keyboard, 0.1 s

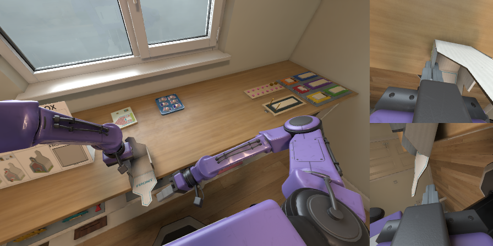R -93 578 130, -83 41 -37, 38 91 17, 0. L -250 560 249, -1 100 -1, 91 1 40, 6. Base. Head -19 49. Camera 622, 0 75 66, 100 0 0

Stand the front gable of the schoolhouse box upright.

R> a10 r8 w4 L> x6
